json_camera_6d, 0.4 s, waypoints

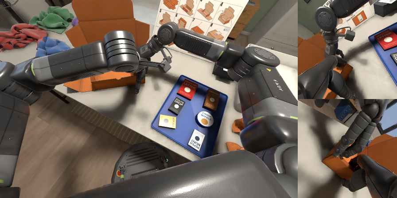R -42 -175 584, -9 25 96, -98 14 -13, 25, tips 15 27 124, 21 67 125, 4 67 125, -12 67 121, -27 69 110. L -32 -80 463, -6 54 84, -25 81 -53, 96, tips 15 12 123, 21 -106 124, 4 -111 124, -12 -107 122, -28 -105 102. Base. Camera 1245, 4 -47 -88
{"right": {"position": [-0.042, -0.175, 0.584], "rotation": [0.171, 0.957, -0.234, -0.981, 0.144, -0.129], "gripper": 0.025, "thumb": [0.015, 0.027, 0.124], "index": [0.021, 0.067, 0.125], "middle": [0.004, 0.067, 0.125], "ring": [-0.012, 0.067, 0.121], "little": [-0.027, 0.069, 0.110]}, "left": {"position": [-0.032, -0.080, 0.463], "rotation": [0.966, 0.242, -0.089, -0.252, 0.807, -0.534], "gripper": 0.096, "thumb": [0.015, 0.012, 0.123], "index": [0.021, -0.106, 0.124], "middle": [0.004, -0.111, 0.124], "ring": [-0.012, -0.107, 0.122], "little": [-0.028, -0.105, 0.102]}, "base": [0.000, 0.000, 0.000]}

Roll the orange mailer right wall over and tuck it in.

{"right": {"position": [-0.042, -0.175, 0.585], "rotation": [0.171, 0.957, -0.235, -0.981, 0.144, -0.128], "gripper": 0.026, "thumb": [0.015, 0.027, 0.124], "index": [0.021, 0.067, 0.125], "middle": [0.004, 0.067, 0.125], "ring": [-0.012, 0.068, 0.121], "little": [-0.027, 0.070, 0.109]}, "left": {"position": [-0.034, -0.074, 0.470], "rotation": [0.966, 0.240, -0.091, -0.248, 0.782, -0.572], "gripper": 0.096, "thumb": [0.015, 0.012, 0.123], "index": [0.021, -0.105, 0.124], "middle": [0.004, -0.106, 0.126], "ring": [-0.012, -0.107, 0.121], "little": [-0.028, -0.104, 0.102]}, "base": [0.000, 0.000, 0.000]}
